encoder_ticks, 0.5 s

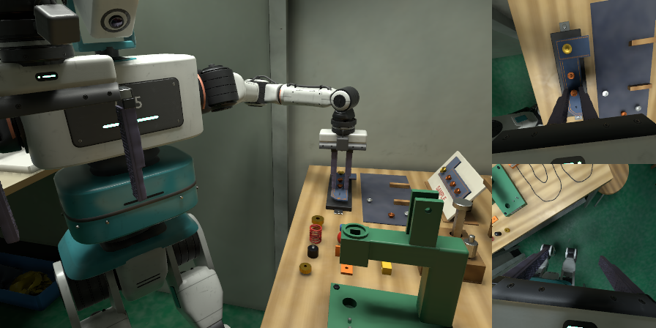R joints 124 38 -91 112 -57 98 -104, 349 -133 306, 0 0 -100, 0 -100 0, 128. L joints 107 130 -108 115 78 -91 -65, 162 577 45, 0 0 -100, 79 62 0, 25. Torso joints 320. Base. Camera 745 -165 485, -77 53 -37, 58 81 -5
3464,2479,1015,3320,1400,3166,867,128,3270,3531,821,3361,2937,1016,1306,25,320,0,0,2048

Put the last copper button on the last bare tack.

3463,2479,1015,3321,1399,3165,867,128,3293,3445,818,3325,2957,998,1354,25,321,0,0,2048
